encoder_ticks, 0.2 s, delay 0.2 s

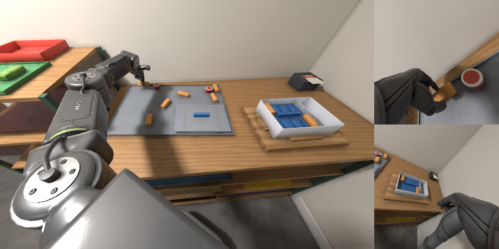R joints 15 132 18 108 -55 71 -154, 399 -315 389, 0 0 -100, 100 0 0, 81, tips 13 -10 103, 18 89 104, 3 90 105, -11 90 102, -24 88 86. L joints 88 63 -94 40 79 -51 26, 574 667 54, 0 0 -100, -74 -68 0, 13, tips 13 -21 104, 13 -57 105, 6 -36 58, -8 -34 52, -18 -33 47. Torso joints 622. Base. Head 33 48. Camera 119 44 470, 56 36 -75, 54 -84 0
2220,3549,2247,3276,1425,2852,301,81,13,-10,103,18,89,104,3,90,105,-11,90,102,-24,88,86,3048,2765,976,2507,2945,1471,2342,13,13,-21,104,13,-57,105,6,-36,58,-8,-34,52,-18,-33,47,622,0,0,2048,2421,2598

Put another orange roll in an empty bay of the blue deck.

2219,3549,2247,3275,1426,2851,301,81,13,-10,103,18,89,104,3,90,105,-11,90,102,-24,88,86,3103,2840,957,2790,2915,1443,2353,0,14,-33,101,15,-46,102,6,-36,54,-8,-34,49,-18,-34,44,622,0,0,2048,2421,2598
